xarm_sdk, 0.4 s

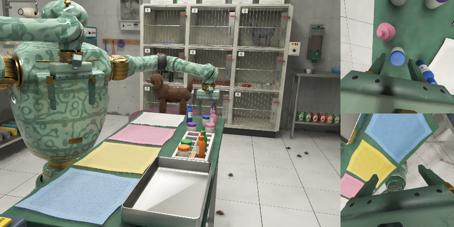R 453 -131 237, 0 0 -100, 0 -100 0, 110. L 317 638 66, 2 -1 -100, -81 -58 -1, 61. Base. Camera 1302 -501 430, -72 65 -24, 66 75 3
right.set_servo_cartesian([453.0, -130.9, 236.7, 180.0, 0.1, 0.0])
right.set_gripper_position(850)
left.set_servo_cartesian([317.2, 637.6, 66.1, -179.6, -1.0, -54.4])
left.set_gripper_position(473)
base.move(0.0, 0.0, 0.0)

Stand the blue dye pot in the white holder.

right.set_servo_cartesian([453.0, -131.2, 236.7, 180.0, 0.1, 0.0])
left.set_servo_cartesian([316.3, 638.3, 47.6, -179.4, -0.9, -54.5])
base.move(0.1, 0.1, 0.0)
